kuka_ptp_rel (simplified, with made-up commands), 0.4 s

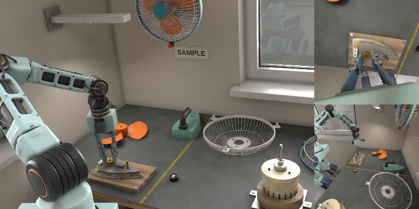R joints -55 56 -70 114 63 61 132, 470 30 73, 0 0 -100, 5 -100 0, 25. Torso joints 322. Camera -665 -384 793, 90 17 -41, 13 -98 -11

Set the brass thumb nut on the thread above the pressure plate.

PTP_REL {A1 -1.44, A2 3.76, A3 -3.37, A4 -0.14, A5 3.21, A6 3.80, A7 27.33}
GRIP(19.2)
